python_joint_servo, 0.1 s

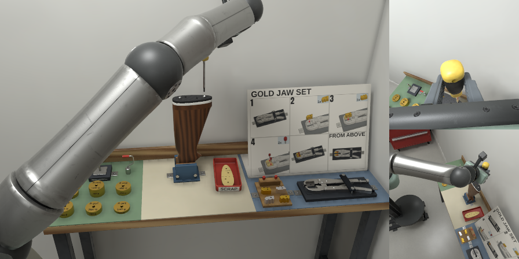R joints 67 50 45 50 19 65 108, 635 -415 474, 75 35 -56, 43 -90 0, 33. Torso joints 576. Camera -435 -286 821, 86 -8 -51, -10 -100 -1
arm.servo_j([1.175, 0.873, 0.783, 0.879, 0.336, 1.138, 1.879])
arm.gripper.move(0.033)
torso.move(0.576)

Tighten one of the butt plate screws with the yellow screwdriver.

arm.servo_j([1.179, 0.892, 0.792, 0.873, 0.339, 1.155, 1.849])
arm.gripper.move(0.000)
